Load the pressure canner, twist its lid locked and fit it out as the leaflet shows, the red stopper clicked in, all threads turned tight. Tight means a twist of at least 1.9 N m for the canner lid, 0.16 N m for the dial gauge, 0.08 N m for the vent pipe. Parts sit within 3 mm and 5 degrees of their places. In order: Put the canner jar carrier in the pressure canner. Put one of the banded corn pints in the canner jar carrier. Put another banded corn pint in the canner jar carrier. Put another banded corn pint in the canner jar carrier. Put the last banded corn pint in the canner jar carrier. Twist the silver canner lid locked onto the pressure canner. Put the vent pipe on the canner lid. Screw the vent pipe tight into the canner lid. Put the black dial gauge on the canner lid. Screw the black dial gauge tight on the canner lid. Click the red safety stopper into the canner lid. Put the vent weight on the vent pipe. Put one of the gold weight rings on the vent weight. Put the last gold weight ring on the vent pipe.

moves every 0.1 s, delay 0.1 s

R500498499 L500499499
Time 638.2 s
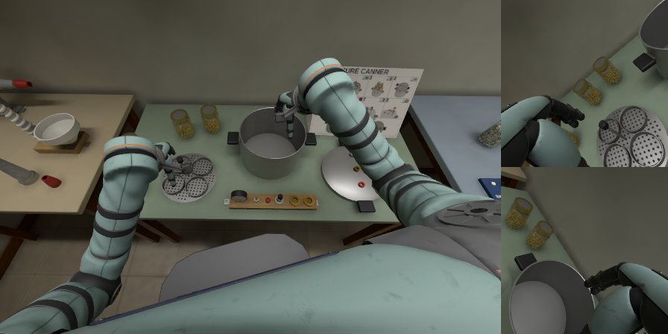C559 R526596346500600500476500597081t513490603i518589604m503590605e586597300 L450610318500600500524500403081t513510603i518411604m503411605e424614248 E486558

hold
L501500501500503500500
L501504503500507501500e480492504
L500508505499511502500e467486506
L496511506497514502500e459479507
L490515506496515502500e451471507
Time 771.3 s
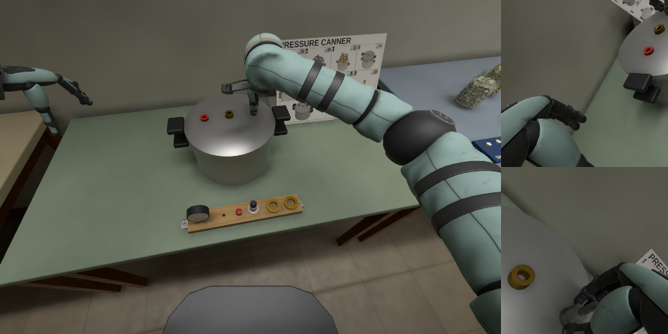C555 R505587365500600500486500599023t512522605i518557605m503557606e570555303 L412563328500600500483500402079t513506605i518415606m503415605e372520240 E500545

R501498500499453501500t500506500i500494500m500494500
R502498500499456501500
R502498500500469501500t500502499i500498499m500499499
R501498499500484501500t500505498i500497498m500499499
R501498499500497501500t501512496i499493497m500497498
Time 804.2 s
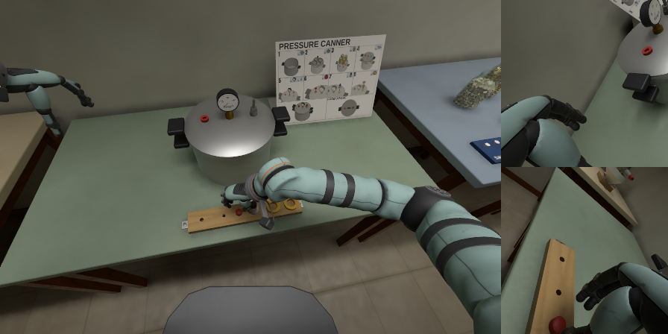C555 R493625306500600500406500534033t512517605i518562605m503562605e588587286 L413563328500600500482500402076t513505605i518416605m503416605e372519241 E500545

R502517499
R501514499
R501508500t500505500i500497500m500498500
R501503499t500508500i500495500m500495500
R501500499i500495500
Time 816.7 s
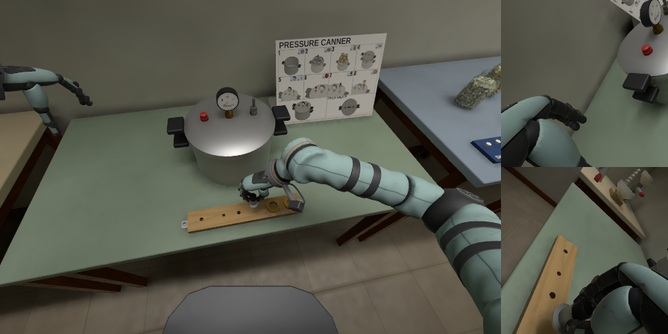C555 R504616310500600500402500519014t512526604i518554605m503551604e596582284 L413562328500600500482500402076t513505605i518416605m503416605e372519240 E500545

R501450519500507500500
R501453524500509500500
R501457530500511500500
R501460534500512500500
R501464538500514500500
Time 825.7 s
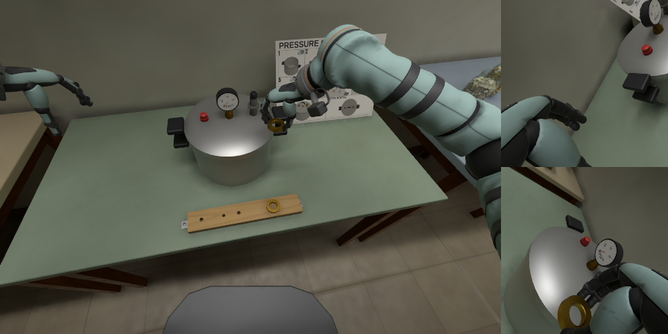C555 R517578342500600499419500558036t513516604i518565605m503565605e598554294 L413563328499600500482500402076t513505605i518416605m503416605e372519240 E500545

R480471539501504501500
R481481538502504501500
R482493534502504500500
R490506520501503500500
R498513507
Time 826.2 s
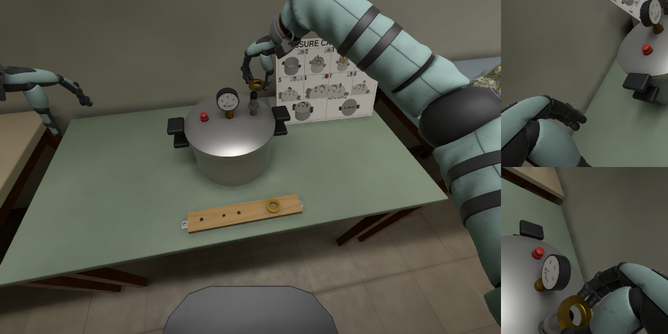C555 R506566364499600499423500564036t513516604i518565605m503565605e577544303 L413563328500600500482500402076t513505605i518416605m503416605e372519240 E500545

R501510501
hold
hold
hold
R501502498501500499500
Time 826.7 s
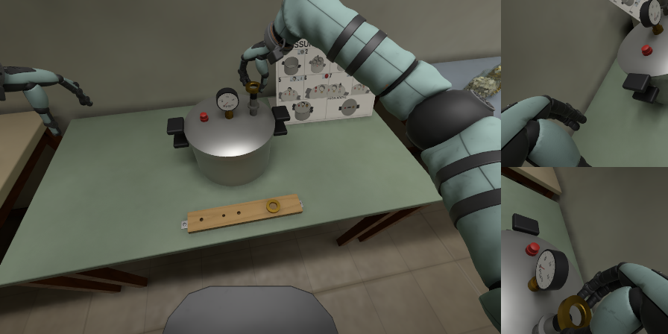C555 R505570366499600500424500564036t513516604i518565605m503565605e575547304 L413562328500600500482500402076t513505605i518416605m503416605e372519240 E500545

R502508497502500499500
R503517497
R502523498500500500500
R501520498
R501513498
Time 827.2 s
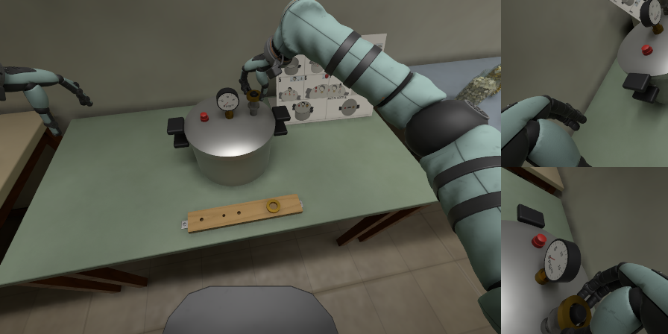C555 R505578365500600501424500564036t513516604i518565605m503565605e576551303 L413563328500600500482500402076t513505605i518416605m503416605e372519240 E500545

R501507499
R501504499
hold
hold
Rt500509499i499494500m501497500
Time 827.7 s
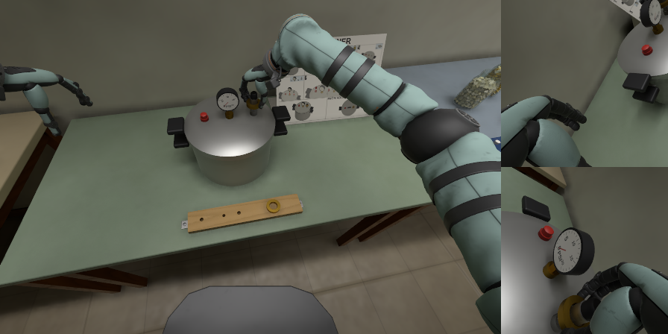C555 R505583365501600501423500564036t513516604i518565605m503565605e577554303 L413563328500600500482500402076t513505605i518416605m503416605e372519240 E500545

Rt500503500i500498500m500499500
Rt500499500i500501500m500501500
Rt500499500i500501500m500501500
Rt500498500i500502500m500502500
R501498499t500498500i500502500m500503500
R501491498t500493500i500506500m500506500
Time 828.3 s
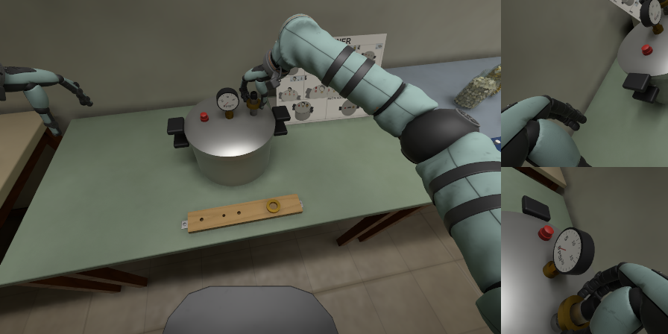C555 R505583365501600501424500564040t512514605i518567605m503566605e577554303 L413563328500600500482500402076t513505605i518416605m503416605e372519240 E500545

R501483496500499500500i500505500m500505500
R503472489500497500500i500503500m500503500
R506465480500493500500
R510476467500488500500t500497500i500501500m500502500
R513494456500484500500
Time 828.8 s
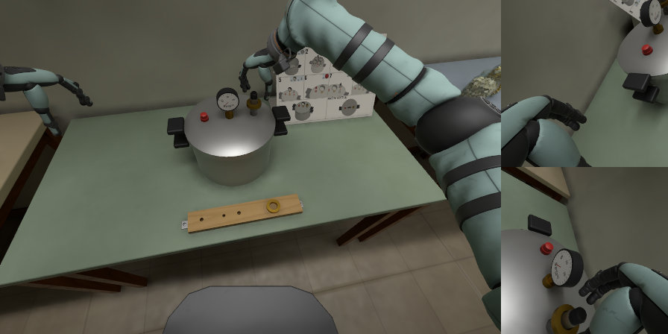C555 R507571359501600501419500558051t512508605i518572605m503571605e580549302 L413563328500600500482500402076t513505605i518416605m503416605e372519240 E500545

R515509452499483500500
R515517452499482500500
R513523453499483500500
R512526455498484500500
R512531457498484500500
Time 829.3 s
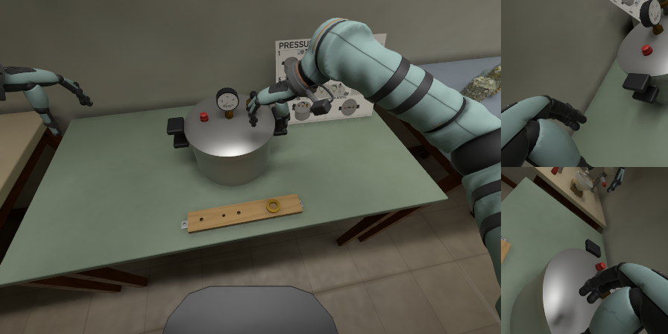C555 R513579334500600502405500530055t512506605i518572605m503573605e596555295 L412563328500600500482500402076t513505605i518416605m503416605e372519240 E500545

R511535461499485500500e516529482
R510539466499488500500e512532481
R508543471499490500500
R507546476499491500500
R505548481499493500500
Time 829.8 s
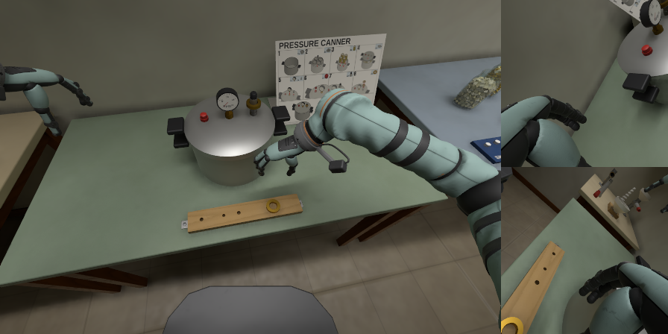C555 R518601315500600501400500507055t512506605i518572605m503573605e605571285 L412563328500600500482500402076t513505605i518416605m503416605e372519240 E500545

R503547487500496500500
R502544492500497500500
R502532496
R501519498
R501508498
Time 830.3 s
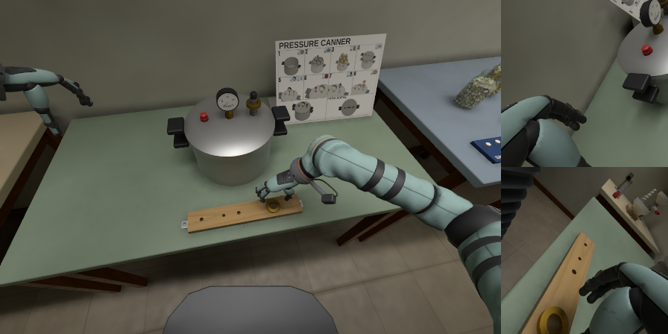C555 R520623311499600500400499500055t512506605i518572605m503573605e605585276 L412563328500600500482500402076t513505605i518416605m503416605e372519240 E500545

R501502499
hold
hold
R500501499
R500506499
R500513499
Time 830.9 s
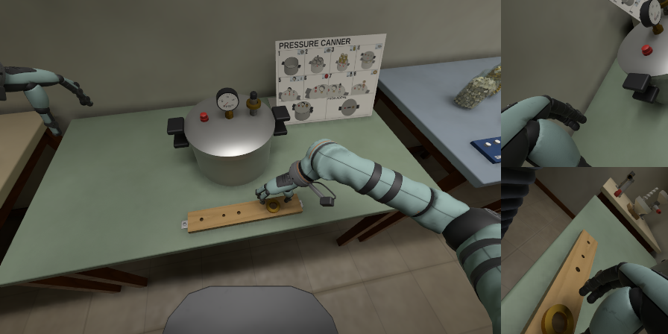C555 R519625311500600500400500500055t512506605i518572605m503573605e605586275 L413563328500600500482500402076t513505605i518416605m503416605e372519240 E500545

R500516500e494512495
R500514500e495511495
R501509499t501503500i500498500m500497500e497506497
R501503499t501508500i500492500m500492500e498502499
Rt500512500i500488500m500488500
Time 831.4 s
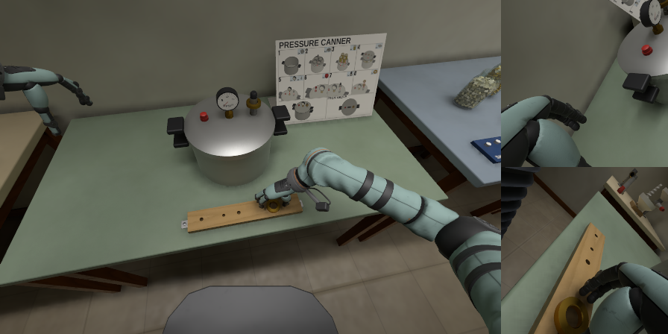C555 R519633311500600500400500500054t512506605i518572605m503573605e603591272 L413562328500600500482500402076t513505605i518416605m503416605e372519240 E500545

Rt500511500i500489500m500489500
Rt500504500i500498500m500499500
Rt501507499i499497499m500501500
Rt501512497i499494498m500500499
Rt501511498
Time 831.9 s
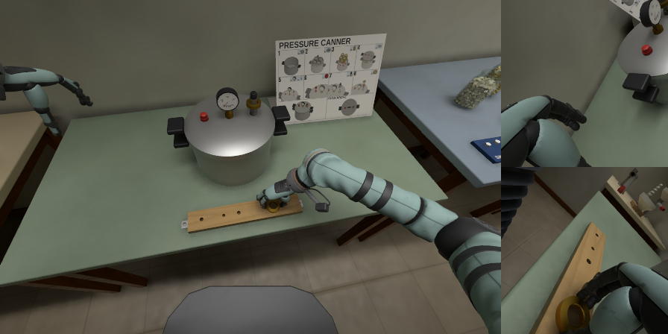C555 R519633311500600500400500500038t513514605i518564606m503564605e603591272 L413563328500600500482500402076t513505605i518416605m503416605e372519240 E500545

Rt501512498i500489498m501495499
R500497499
R500491499
R501482499i499491499
R501468501
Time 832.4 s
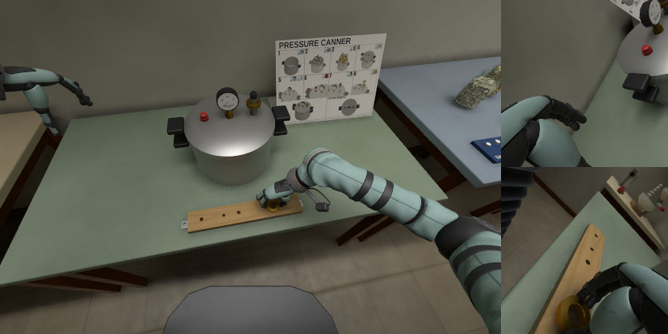C555 R519632311500600500400500500036t513515604i518564605m504563605e603590272 L413562328500600500482500402076t513505605i518416605m503416605e372519240 E500545

R500455504500502499500
R498449508500504500500
R496448513500505500500
R495450519500506500500e493473522
R494452523500508500500
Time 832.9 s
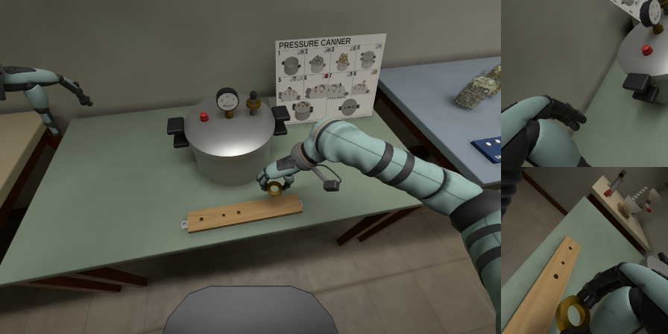C555 R518609315500600501400500506036t513515604i518564605m504563605e605577282 L412562328500600500482500402076t513505605i518416605m503416605e372519240 E500545

R493455528500511500500
R492458533500513501500
R490462536500513501500
R490465539501514500500
R490467540501515500500
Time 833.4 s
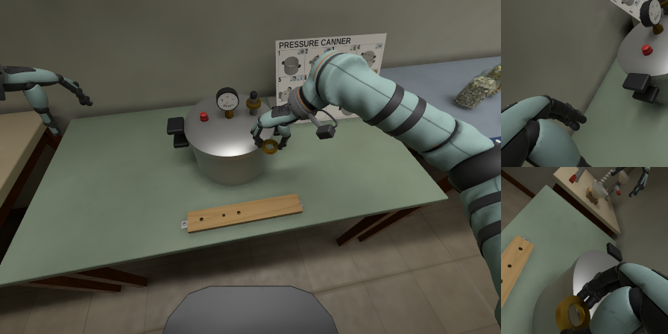C555 R514585332500600500403500526036t513515604i518564605m504563605e597561293 L413562328500600500482500402076t513505605i518416605m503416605e372519240 E500545

R490468541501516500500
R489469542501516500500
R489471542501516500500
R490481540501515500500
R491493536502514500500
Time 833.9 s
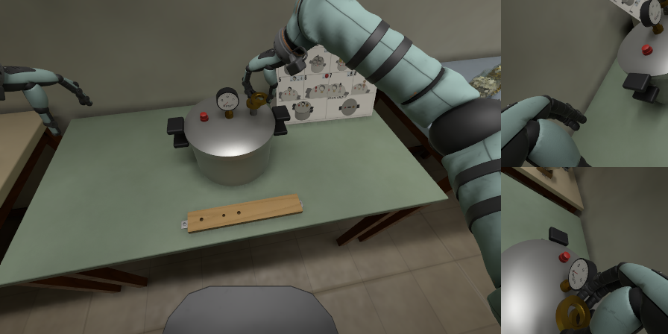C555 R507568355500600499415501553036t513515604i518564605m504563605e582547302 L413562328500600500482500402076t513505605i518416605m503416605e372519240 E500545

R495505522502509500500
R500512508
R502509501
R502503499
R501500498
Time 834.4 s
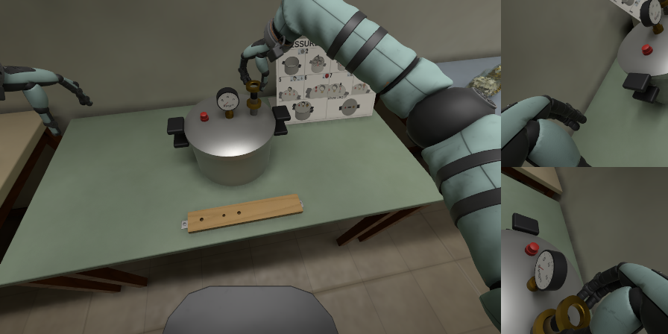C555 R505570366500600500423500564036t513515604i518564605m504563605e575546304 L413562328500600500482500402076t513505605i518416605m503416605e372519240 E500545

hold
hold
R501501498500501501500
R502503498499501502500
R502506498
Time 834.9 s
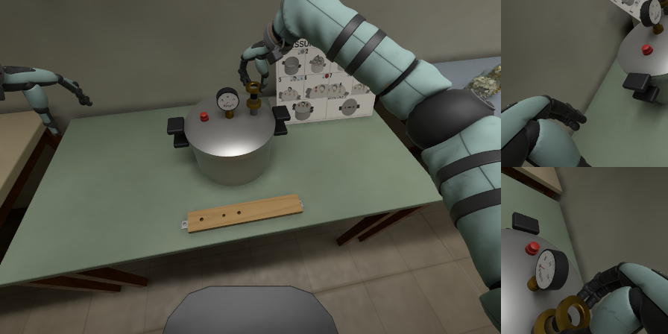C555 R505571366500600500424500565036t513515604i518564605m504563605e575547303 L413562328500600500482500402076t513505605i518416605m503416605e372519240 E500545

R502509498500500501500
R501511498
R501511499t502513498m499497500
R501510499
R501509499
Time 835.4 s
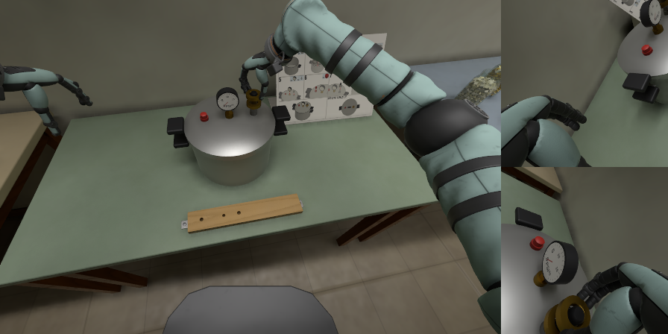C555 R505576366498600500424499565036t513515604i518564605m504563605e576550303 L413562328500600500482500402076t513505605i518416605m503416605e372519240 E500545

R501506498
R501503498
hold
R501499499
hold
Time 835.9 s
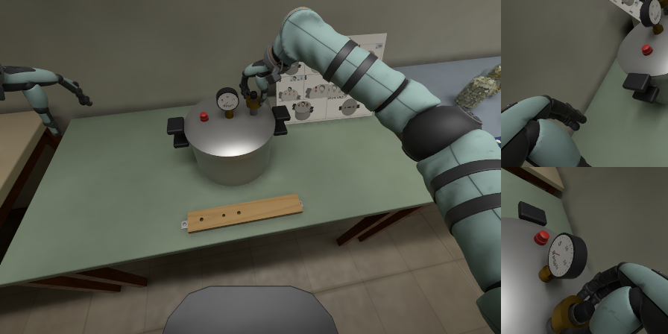C555 R505580366498600500424499565036t513515604i518564605m503562605e576553303 L413562328500600500482500402076t513505605i518416605m503416605e372519240 E500545

hold
Rt500506499i500495499m500499499
Rt499500500i500499500m500500501
Rt500499500i500501500m500501500
Rt500499500i500502500m500502500
Rt500498500i500502500m500503500
R501498498t500497500i500503500m500503500
R502491498t500493500i500506500m500507500
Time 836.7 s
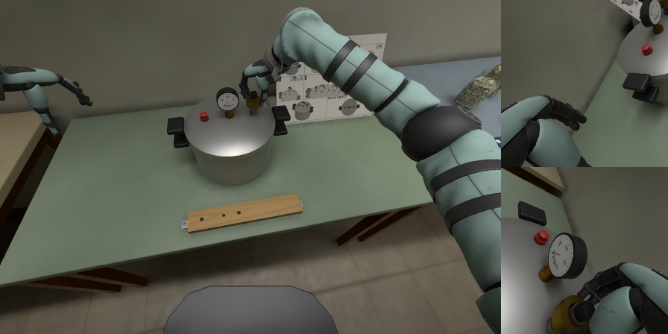C555 R505580366498600500424499565040t513513605i518566605m503564605e576553303 L413562328500600500482500402076t513505605i518416605m503416605e372519240 E500545

R504482498500501500500t500498500i500502500m501503500
R513473493500503500500t500494500i500506500m501507500
R525468488500506500500t500494500i500506500m501507500
R538475482500508500500i500505500
R546484478500510500500
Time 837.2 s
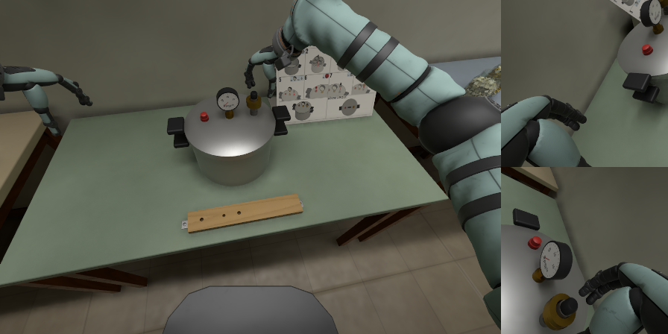C555 R511570363498600500427499569054t513506605i518573606m503573606e582547302 L413563328500600500482500402076t513505605i518416605m503416605e373519240 E500545

R550490477499512500500
R551491477499512499500
R550491478499512499500
R549491477499512500500
R550491477499512500500
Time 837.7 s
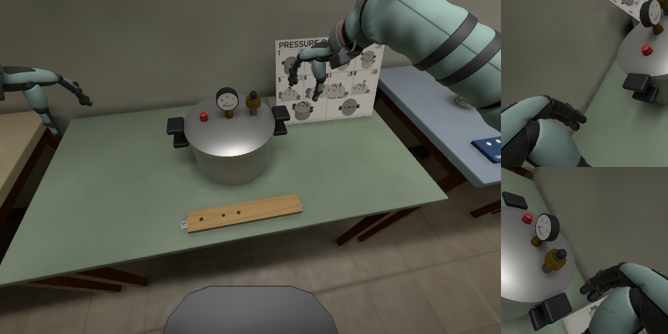C555 R536564351499600501444499583060t513503605i518575606m504576606e607543289 L412562328500600500482500402076t513505605i518416605m503416605e372519240 E500545

R550491477499511499500e533493466
R550492477499512499500e530490463
R550492477499512499500
R548491478499511499500
R544493480499510500500
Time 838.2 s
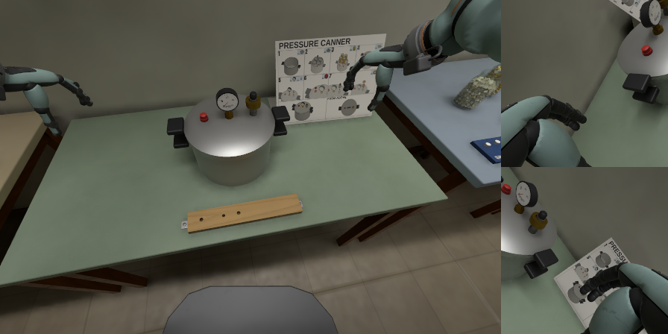C555 R563560339499600501464499593060t513503605i518575606m504576606e625536269 L412563328500600500482500402076t513505605i518416605m503416605e372519240 E500545

R531499486500508500500
R516505492
R507504497499502499500
R502501499
R500499499500500500500
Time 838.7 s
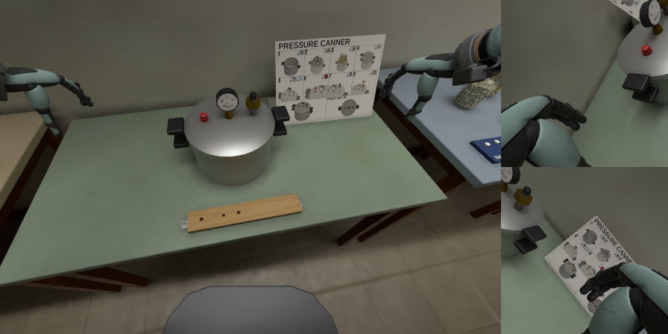C555 R577560333500600500475500597060t513503605i518575606m504576606e631531255 L412563328500600500482500402076t513505605i518416605m503416605e372519241 E500545

hold
hold
hold
hold
hold
